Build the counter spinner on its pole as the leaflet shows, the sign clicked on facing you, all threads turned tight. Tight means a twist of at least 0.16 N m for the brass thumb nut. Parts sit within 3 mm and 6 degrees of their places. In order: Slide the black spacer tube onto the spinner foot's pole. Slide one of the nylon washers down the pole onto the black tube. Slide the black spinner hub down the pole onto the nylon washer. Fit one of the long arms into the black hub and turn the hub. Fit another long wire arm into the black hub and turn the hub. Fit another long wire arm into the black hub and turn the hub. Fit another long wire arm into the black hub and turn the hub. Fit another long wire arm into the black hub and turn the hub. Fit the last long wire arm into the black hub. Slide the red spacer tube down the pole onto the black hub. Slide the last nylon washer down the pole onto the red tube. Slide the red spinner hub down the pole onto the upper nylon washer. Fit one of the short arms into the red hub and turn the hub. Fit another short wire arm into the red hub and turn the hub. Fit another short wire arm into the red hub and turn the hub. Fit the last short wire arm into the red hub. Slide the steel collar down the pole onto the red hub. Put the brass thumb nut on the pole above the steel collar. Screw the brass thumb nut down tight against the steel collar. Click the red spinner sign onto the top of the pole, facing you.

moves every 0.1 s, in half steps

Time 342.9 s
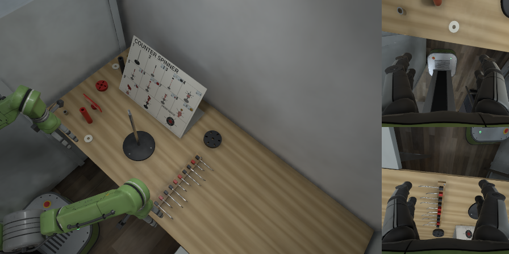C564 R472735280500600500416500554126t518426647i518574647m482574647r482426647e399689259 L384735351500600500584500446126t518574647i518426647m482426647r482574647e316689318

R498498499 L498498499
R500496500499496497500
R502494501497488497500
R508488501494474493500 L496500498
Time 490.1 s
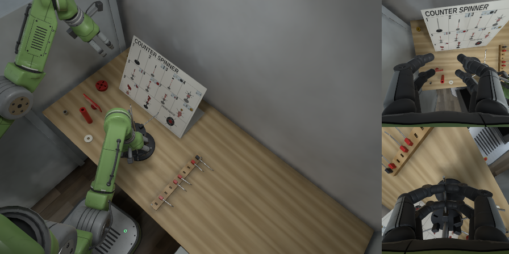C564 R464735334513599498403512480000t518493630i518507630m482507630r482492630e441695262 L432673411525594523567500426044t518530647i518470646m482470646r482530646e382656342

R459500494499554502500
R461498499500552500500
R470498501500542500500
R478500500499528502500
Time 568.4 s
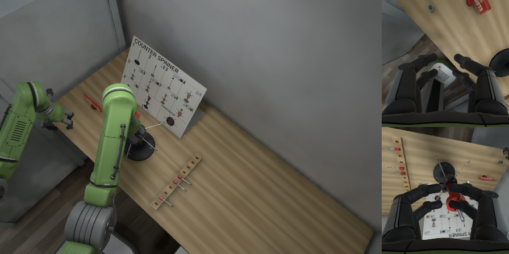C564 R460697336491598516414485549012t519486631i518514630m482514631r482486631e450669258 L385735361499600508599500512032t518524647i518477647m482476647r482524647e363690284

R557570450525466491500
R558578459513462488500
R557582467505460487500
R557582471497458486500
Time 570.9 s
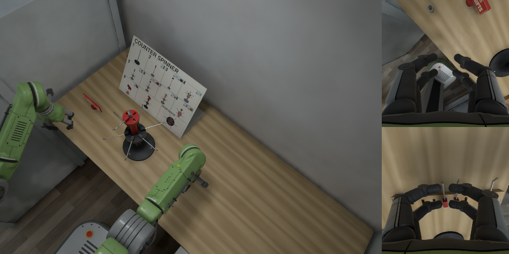C564 R515762311501600490436493424012t519486631i518514630m482514631r482486631e472679256 L386735361499600509599500512032t518524647i518477647m482476647r482524647e363690284

hold
R498498499
hold
hold
R499504497500496500500
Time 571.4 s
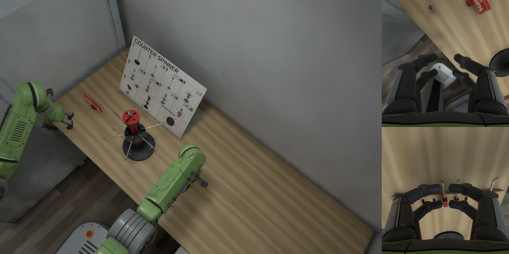C564 R515762312501600490435493424012t519486631i518514630m482514631r482486631e472679256 L386735361499600509599500512032t518524647i518477647m482476647r482524647e363690284

R500508500502494501500
R499516502503492503500
R499520502503490503500
R498524499504492502500
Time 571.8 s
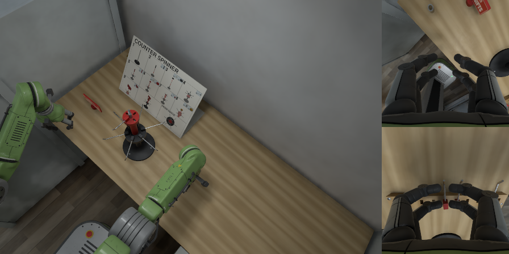C564 R515766312499600491440493420012t519486631i518514630m482514631r482486631e473678257 L386735361499600509599500512032t518524647i518477647m482476647r482524647e363690284

R498522499
R499518497
R499510497500500500500
R499504497
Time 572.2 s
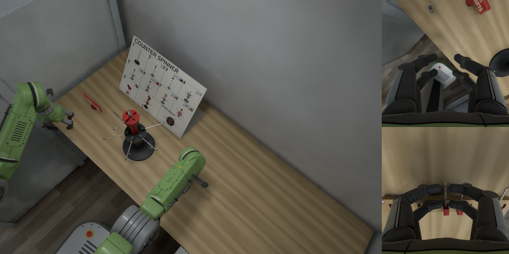C564 R515770312499600492442493419012t519486631i518514630m482514631r482486631e474678259 L386735361499600509599500512032t518524647i518477647m482476647r482524647e363690284

hold
hold
hold
Rt500506500i500495500m500495500r500505500
hold
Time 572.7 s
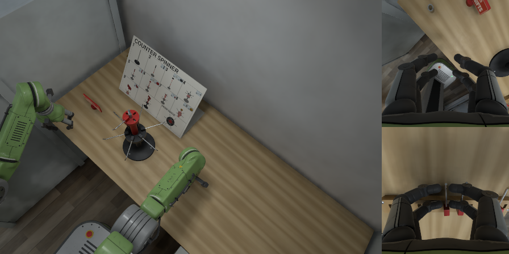C564 R515770312499600492442493419010t519487631i518513630m482513631r482487631e475677259 L386735361499600509599500512032t518524647i518477647m482476647r482524647e363690284

Rt500506500m500495500r500505500
Rt500504500i500495500m500495500r500506500
Rt500504500i500495500m500495500r500505500
Rt500501498i500497498m500496498r500503498
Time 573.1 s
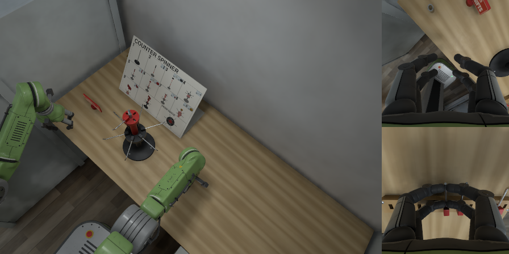C564 R515770312499600492442493419000t519493631i518508631m482508632r482493631e475677259 L386735361499600509599500512032t518524647i518477647m482476647r482524647e363690284

Rt500505495i500491493m500490493r500509493
Rt500509492i500485488m500484488r500515488
Rm500484488
Rt500509493i500485489r500515489
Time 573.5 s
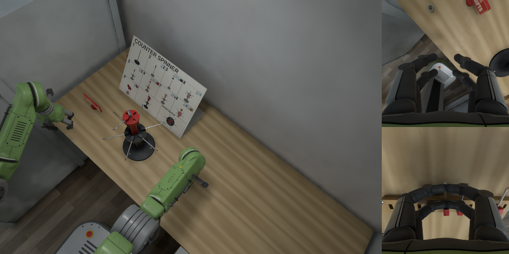C564 R515770312499600492442493419000t519493630i518507630m482507630r482493630e475677259 L386735361499600509599500512032t518524647i518477647m482476647r482524647e363690284

Rm500484489
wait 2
R499492497
R499482497
R499464497t500508495i500487491m500486491r500513491
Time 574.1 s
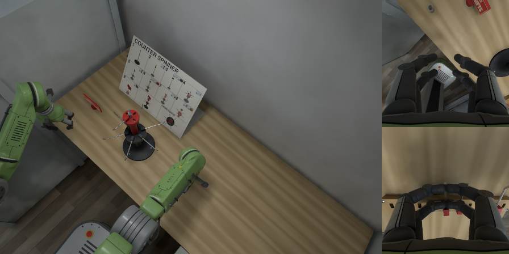C564 R515770312499600492442493419000t519493629i518507630m482507630r482493630e474678258 L386735361499600509599500512032t518524647i518477647m482476647r482524647e363690284

R499452497t500506496i500488493m500488493r500511493
R499454497t500507495i500487491m500486491r500513491
R497464497t500509494i500485490m500485490r500515490
R497478497i500484489m500484489
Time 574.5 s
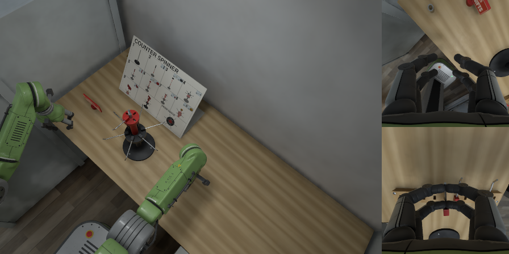C564 R515761312500600493442494419000t519493630i518507630m482507630r482493630e472679255 L386735361499600509599500512032t518524647i518477647m482476647r482524647e363690284

Rt500506496i500489493m500489493r500511493
hold
hold
R495488502
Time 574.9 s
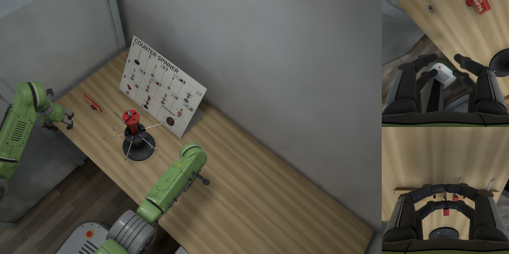C564 R515759312499600492442493419000t519493630i518507630m482507630r482493630e472679255 L386735361499600509599500512032t518524647i518477647m482476647r482524647e363690284

R488474508
R476452516
R466434521500502500500
R458416528i500488492m500488492
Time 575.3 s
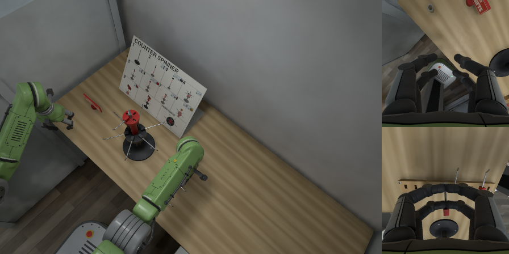C564 R511750316500600493441494419000t519493630i518507630m482507630r482493630e469677256 L386735361499600509599500512032t518524647i518477647m482476647r482524647e363690284

R451408534498504499500t500507495i500487491m500486491r500513492
R449404535t500509494i500485489m500485489r500515490
R446404536498504499500i500484489m500484489
R444406536
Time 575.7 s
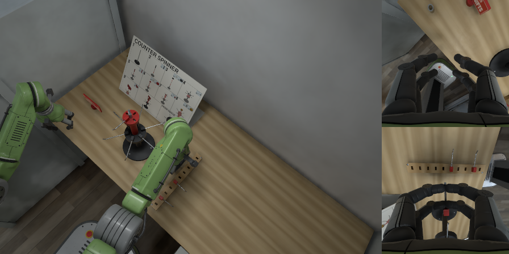C564 R500731323501600492439494421000t519493630i518507630m482507630r482493630e465671259 L386735361499600509599500512032t518524647i518477647m482476647r482524647e363690284

R442408537498504499500
R441410539
R438412540498504499500
R437416543498504499500
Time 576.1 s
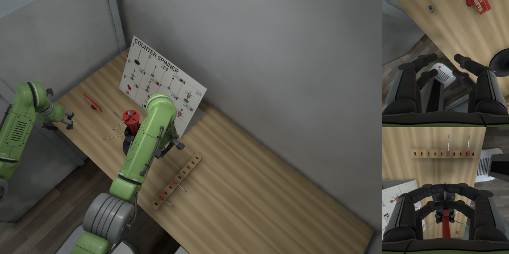C564 R490714331501600492437495422000t519493630i518507630m482507630r482493630e460661265 L386735361499600509599500512032t518524647i518477647m482476647r482524647e363690284

R435422547498504499500t500506496i500489492m500489492r500511493
R439434544498504499500m500489493r500510494
R446448538500504500500
R461466527
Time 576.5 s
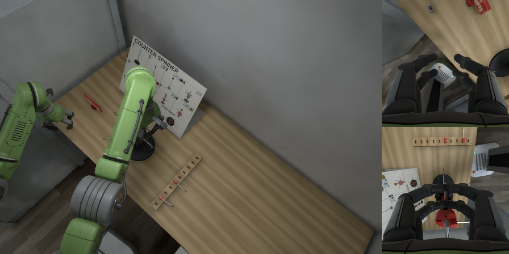C564 R476699341502600491435494424000t519493630i518507630m482507630r482493630e455650274 L386735361499600509599500512032t518524647i518477647m482476647r482524647e363690284

R476480516500502500500
hold
R498496499
hold
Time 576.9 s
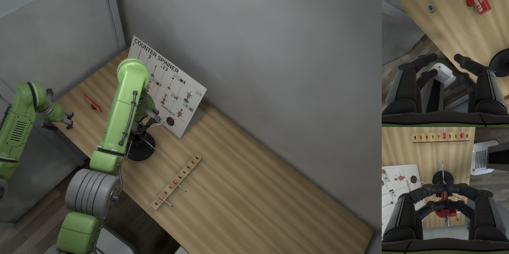C564 R472696345502599490434494425000t519493630i518507630m482507630r482493630e454647276 L386735361499600509599500512032t518524647i518477647m482476647r482524647e363690284

hold
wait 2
R502498494
hold
hold
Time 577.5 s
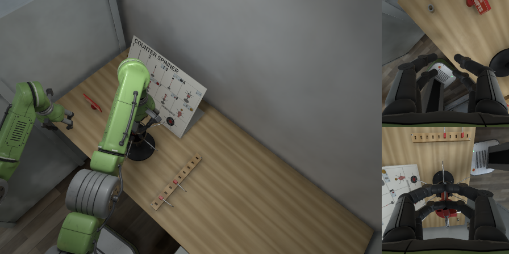C564 R472696345502600491434494425000t519493630i518507630m482507630r482493630e454647276 L385735361499600509599500512032t518524647i518477647m482476647r482524647e363690284

hold
R496500498
R492502503
R489504506499500502500
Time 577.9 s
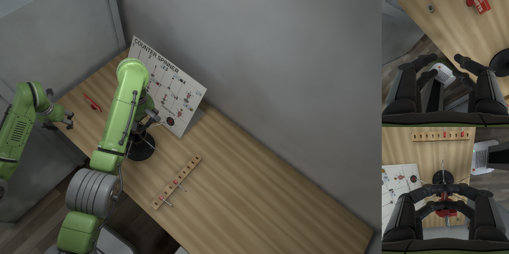C564 R471696345502600490434494425000t519493630i518507630m482507630r482493630e453648277 L386735361499600509599500512032t518524647i518477647m482476647r482524647e363690284

R490506504
R493508501
R496510498
R499506497
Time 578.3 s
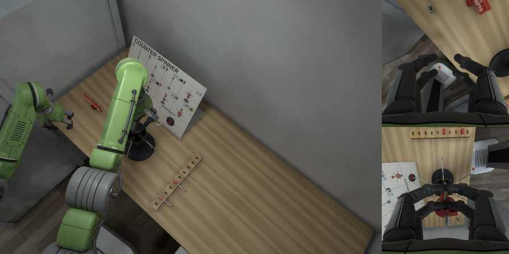C564 R470698347501599490434493425000t519493630i518507630m482507630r482493630e453648278 L386735361499600509599500512032t518524647i518477647m482476647r482524647e363690284

R500504496t499505497
hold
hold
hold
R502504496
